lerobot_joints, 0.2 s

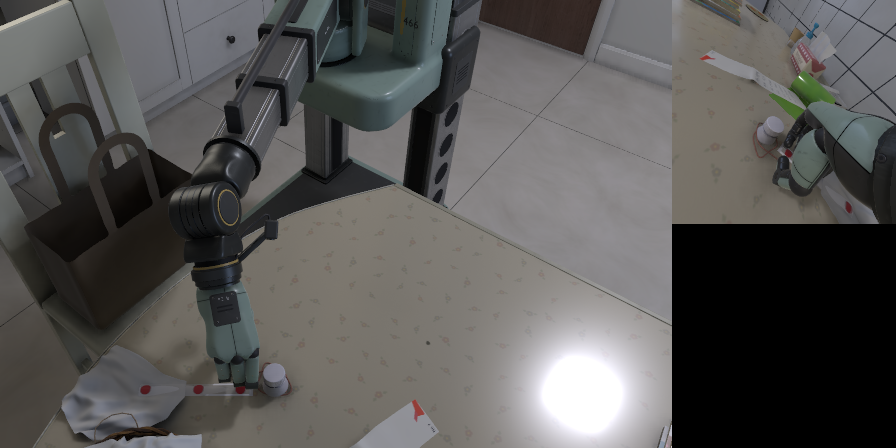R joints -25 89 119 119 22 -54 -35, 691 381 15, 5 6 -100, 60 79 7, 6, tips 17 32 106, 18 62 108, 6 44 74, -10 40 66. Torso joints 468. Camera 964 743 759, -55 -42 -72, -61 79 1
{"j1.pos": -25.3, "j2.pos": 89.2, "j3.pos": 119.1, "j4.pos": 119.1, "j5.pos": 22.1, "j6.pos": -53.5, "j7.pos": -35.1, "grip.pos": 6, "thumb_x.pos": 17.2, "thumb_y.pos": 32.0, "thumb_z.pos": 106.5, "index_x.pos": 18.1, "index_y.pos": 61.6, "index_z.pos": 107.6, "middle_x.pos": 6.5, "middle_y.pos": 43.9, "middle_z.pos": 74.1, "ring_x.pos": -10.0, "ring_y.pos": 40.2, "ring_z.pos": 65.9, "t1.pos": 467.8}

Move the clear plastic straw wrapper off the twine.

{"j1.pos": -25.7, "j2.pos": 87.4, "j3.pos": 115.7, "j4.pos": 115.7, "j5.pos": 21.1, "j6.pos": -49.8, "j7.pos": -32.3, "grip.pos": 6, "thumb_x.pos": 17.3, "thumb_y.pos": 32.0, "thumb_z.pos": 106.5, "index_x.pos": 17.2, "index_y.pos": 62.0, "index_z.pos": 108.0, "middle_x.pos": 5.6, "middle_y.pos": 43.9, "middle_z.pos": 74.3, "ring_x.pos": -10.8, "ring_y.pos": 40.2, "ring_z.pos": 66.1, "t1.pos": 467.8}
